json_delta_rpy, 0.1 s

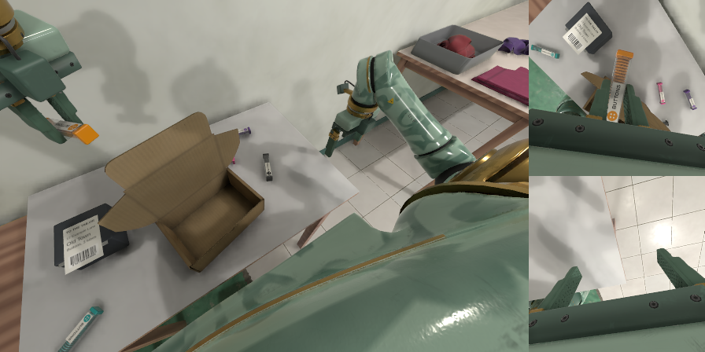R 349 -449 107, -4 0 -100, 0 -100 0, 110. L 473 99 344, 17 18 -97, 61 -79 -4, 20. Base. Camera 143 -37 536, 46 -29 -84, -53 -85 0

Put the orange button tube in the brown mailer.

{"left": {"position": {"x": -17.5, "y": -17.0, "z": 3.7}, "rotation": {"roll": -0.1, "pitch": -0.8, "yaw": -1.8}, "grip": 0.15}}
